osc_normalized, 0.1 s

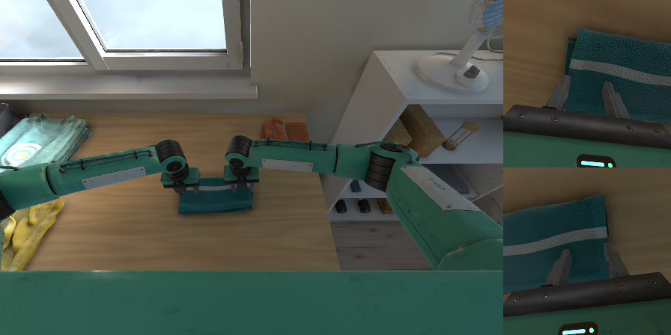R 512 33 785, 1 0 -100, 6 -100 0, 50. L 497 226 787, 1 1 -100, 7 -100 -1, 50. Base. Head 0 54. Camera 128 1 1455, 58 0 -81, 0 -100 0

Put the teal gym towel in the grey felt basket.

[0.001, -0.004, -0.034, 0.000, 0.014, 0.000, 0.09, 0.000, -0.001, -0.035, 0.000, 0.000, 0.000, 0.10, 0.000, 0.000, 0.000, 0.000, 0.000]
